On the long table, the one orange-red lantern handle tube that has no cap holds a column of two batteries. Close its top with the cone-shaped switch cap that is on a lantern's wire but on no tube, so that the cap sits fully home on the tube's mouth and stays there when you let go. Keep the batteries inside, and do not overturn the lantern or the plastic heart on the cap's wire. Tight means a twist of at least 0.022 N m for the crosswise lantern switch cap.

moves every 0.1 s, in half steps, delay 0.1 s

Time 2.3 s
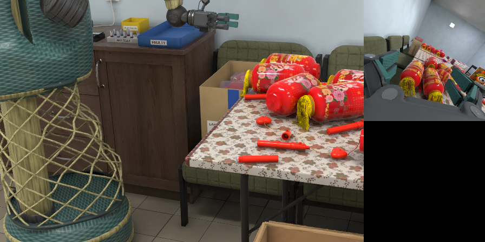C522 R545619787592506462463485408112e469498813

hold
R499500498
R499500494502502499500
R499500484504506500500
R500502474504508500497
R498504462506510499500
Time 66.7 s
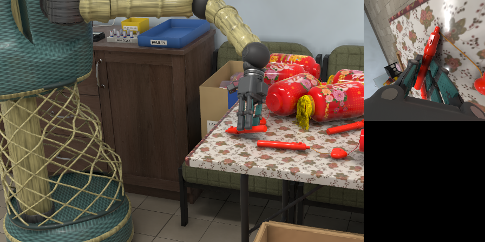C522 R543667646482575437566557548020e520603797

R501492502501496497500
R499488503506496491500e503464498
R498488501515494486500e509436485
R494490499528488476500e514420461
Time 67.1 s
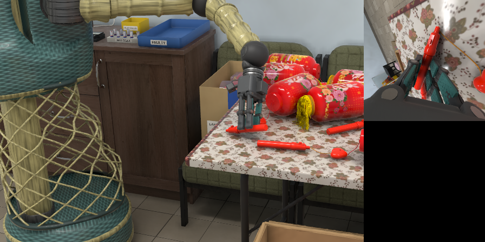C522 R543666647485577438567554551020e520599797

R496492498540482466500e512406436
R493496497551478457500e513404410
R495496496558474453500e508394375
R499494494557472451500
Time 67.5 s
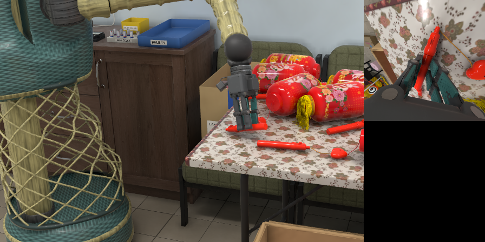C522 R542665646512592462568521570020e523581784

R495496496557474451500e484392325
R495496496555476452500
R498498497553476456500e464446323
R498502497545478463500
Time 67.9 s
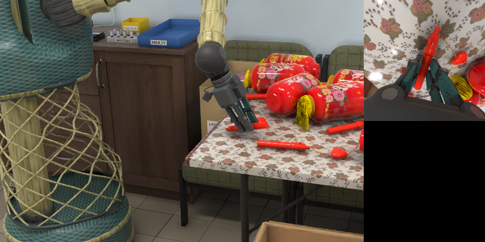C522 R542665645548588505551467579020e520559749

R496504498533484473500
R497504499520492483500
R499504503
R499500506501498497500
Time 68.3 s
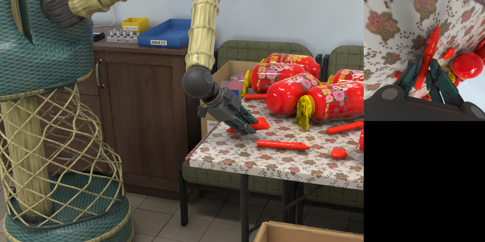C522 R542667644562571532532439572020e513555724

R495498508
hold
hold
R499498503
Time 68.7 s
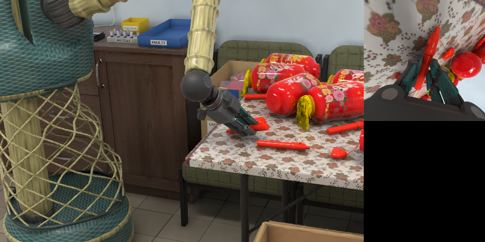C522 R541667644563570533531438572020e513554724

hold
hold
hold
hold
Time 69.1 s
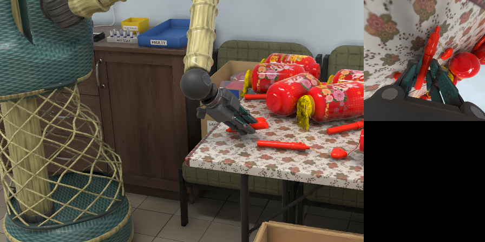C522 R541666645563570533531438572020e513554723

hold
hold
hold
hold
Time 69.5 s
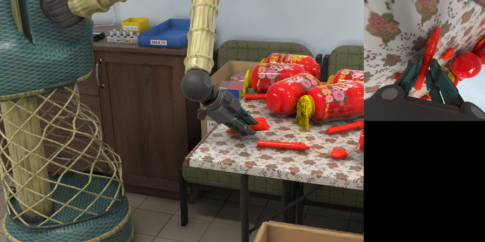C522 R541667644563570534531438572020e513555722

hold
R499498503
R499500503497502502500
R501500502494504506500
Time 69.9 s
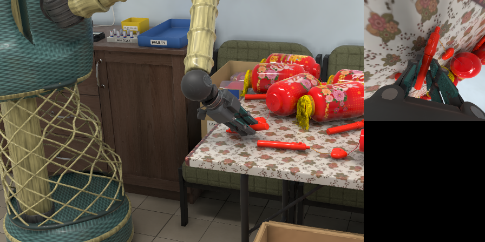C522 R541667644563570533531438572020e513555722

R501500502486506511500
R501500502478510518500
R500500504473512521500
R500500504471512522500
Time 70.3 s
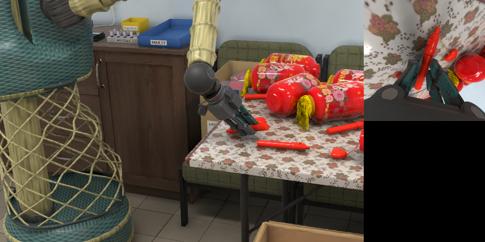C522 R541667644558578523540448576020e516555731

R500502504471512522500
R501502502471514522500
R501502502471514522500
R502502503470512521500
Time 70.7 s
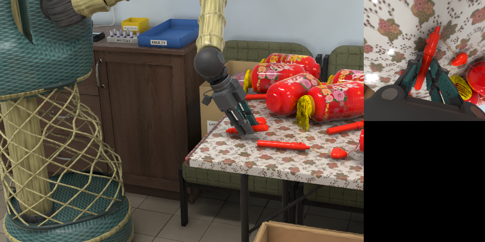C522 R541667645544590501554472579020e520559751

R500502504470512521500
R499502503471514522500
R501504502470514523500
R502504503471512522500
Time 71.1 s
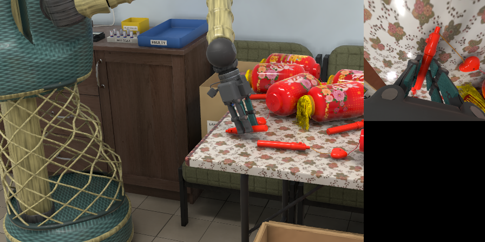C522 R542667645527594479564499577020e522568769

R502504503470512521500
R501504502470512521500
R501504502471512522500
R503506501471512522500
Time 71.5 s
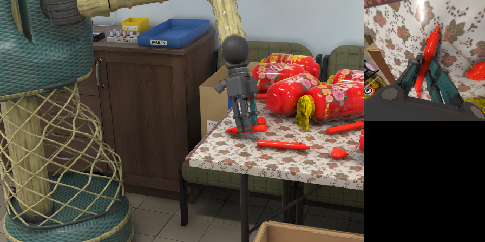C522 R542667646508590457568526568020e522582785

R503506501470512521500
R503504501474512518500
R500504500478510514500
R500506500485506509500
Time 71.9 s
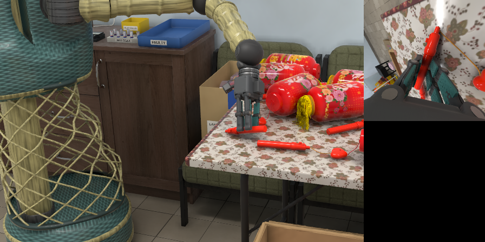C522 R542667646489580441568550554020e520601795

hold
hold
R500498500
R500492500498498497500
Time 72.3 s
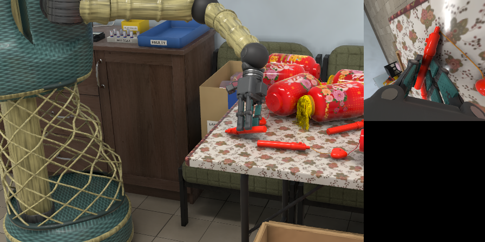C522 R543667646483575436566557549020e519608798

R500490500505496492500e503472498
R498488501515492486500e509442485
R496490500528488476500e517406463
R497492499537484468500e516372438
